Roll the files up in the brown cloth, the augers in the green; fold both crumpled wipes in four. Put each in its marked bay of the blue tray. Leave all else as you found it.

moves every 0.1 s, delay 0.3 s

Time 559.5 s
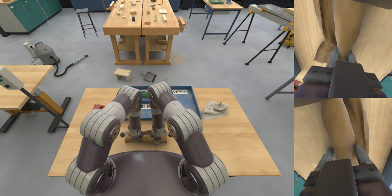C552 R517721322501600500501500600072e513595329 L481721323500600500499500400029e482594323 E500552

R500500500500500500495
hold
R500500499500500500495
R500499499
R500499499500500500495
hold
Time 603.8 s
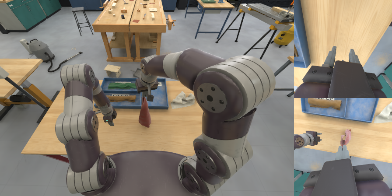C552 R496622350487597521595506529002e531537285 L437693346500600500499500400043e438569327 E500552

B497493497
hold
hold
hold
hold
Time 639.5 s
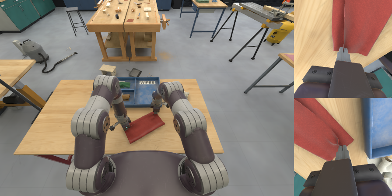C552 R519714376501600499512501599002e528600336 L459714342500600500550500413002e459587332 E500552

R497508505500505500500 L497508505
R497506504501504500500 L498506503
L499503502
Le500501508
Le500499508
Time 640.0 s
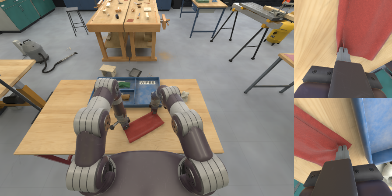C552 R517720380500600499523501597002e527609337 L457720345500600500550500413002e457593335 E500552

Le500499508
Le500499508
Le500499508
R501500499 Le500499508
Le500499509
Le500499509
L500499500
Le500499509
Le500499509
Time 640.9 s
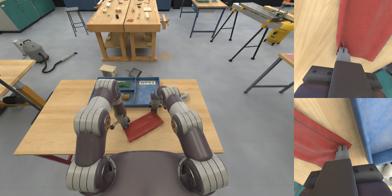C552 R516721380500600500524500597002e527610337 L456721346500600500550500413002e457594335 E500552

L501499499
hold
hold
hold
hold
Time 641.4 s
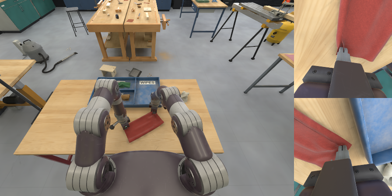C552 R516721380500600500524500597002e527610337 L456721346500600500550500413002e457594335 E500552

R501500500500500500514 L500500499500500500514
L500500500
R501501501 L499500501
R500500502 L499500501
R501500503 L498501502
R502500504 L498501503
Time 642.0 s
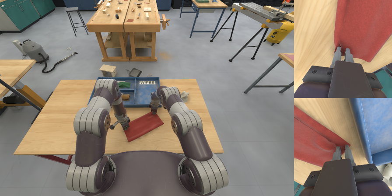C552 R517721380500600500524500597016e527610337 L457721346500600500550500413016e457595335 E500552

R502500506 L497500505
R503499508 L496499507
R503499509 L495499508
R503498509 L495498508
R503494508 L496494507
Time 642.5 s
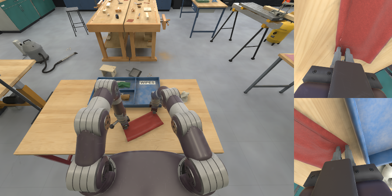C552 R517722383500600500524500597016e528613337 L455722348500600500550500413016e456595336 E500552

R502491506 L497490506
R501489504 L497489504
R501490501 L498491502
R501494500
L500498499
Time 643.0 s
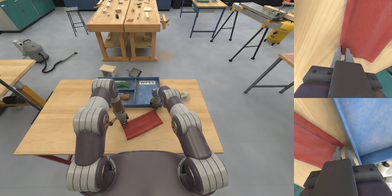C552 R518720388500600500524500597016e529615338 L453719352500600500550500413016e454594336 E500552

hold
hold
R499498495500502500520 L503498500500504500520
R497497491500504500500 L505497501500508500500
R496495487500507500500 L508496503500512500500
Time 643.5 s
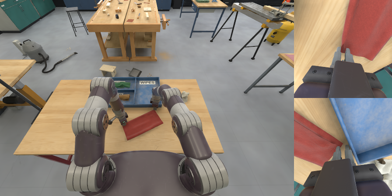C552 R519717389500600500524500597016e530613338 L452717353500600500550500413016e453592335 E500552

R495494484500509500500 L510495504500516500500
R494495482500509500500 L511494504500518500500
R494495482500509500500 L511494504501518499500
R494494482500509500500 L512495504501518499500
R494494482499509501500 L511495504500518500500
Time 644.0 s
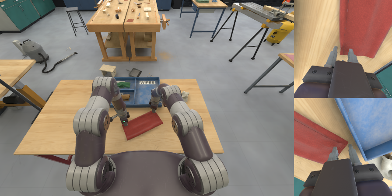C552 R517716383500600500535500594036e528608337 L456716355500600500530500405036e456591335 E500552

R494495482499510501500 L511495505500518500500
R494495482500510500500 L511495504500518500500
R494495482500509500500 L511495504500518500500
R494496481500509500500 L511495505500517500500
R495497479500510500500 L511497506500517500500
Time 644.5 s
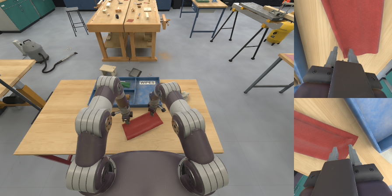C552 R513714374500600500550500587036e525600335 L461714358500600500500500400036e460590335 E500552

R495499477499510500500 L511499506500518500500
R495500476499509500500 L511500506500518500500
R495500476500509500500 L510500507501518499500
R495500475500510501500 L510500506501518499500
R495500475500510501500 L511499507500517500500
